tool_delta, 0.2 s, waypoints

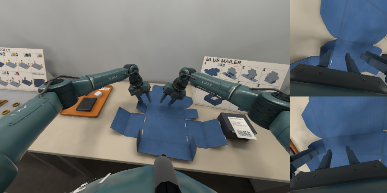R 119 465 462, -37 93 5, 92 37 -14, 44. L 3 467 478, 35 93 -5, 92 -36 -14, 44. Base. Camera 536, 0 67 74, 100 0 0

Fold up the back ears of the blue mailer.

R501510525513500500496 L500489525487500500496
